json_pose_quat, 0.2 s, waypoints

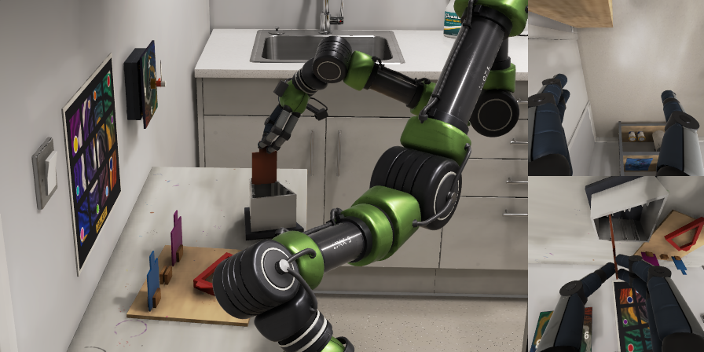R 507 -195 179, 48 28 -83, -42 91 6, 0, tips 0 -8 145, 12 8 147, -12 8 147. L 308 719 127, 0 0 -100, -100 0 0, 126, tips 0 75 145, 12 -74 147, -12 -74 147. Base. Camera 236 1572 823, 14 -92 -37, -99 -15 0
{"right": {"position": [0.507, -0.195, 0.179], "rotation": [0.276, -0.198, 0.936, 0.090], "gripper": 0.000, "thumb": [0.000, -0.008, 0.145], "index": [0.012, 0.008, 0.147], "middle": [-0.012, 0.008, 0.147]}, "left": {"position": [0.308, 0.719, 0.127], "rotation": [0.001, 0.707, -0.707, 0.000], "gripper": 0.126, "thumb": [0.000, 0.075, 0.145], "index": [0.012, -0.074, 0.147], "middle": [-0.012, -0.074, 0.147]}, "base": [0.000, 0.000, 0.000]}

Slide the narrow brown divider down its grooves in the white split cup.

{"right": {"position": [0.507, -0.195, 0.175], "thumb": [0.000, -0.002, 0.143], "index": [0.012, 0.002, 0.145], "middle": [-0.012, 0.002, 0.145]}, "left": {"position": [0.308, 0.719, 0.128]}}
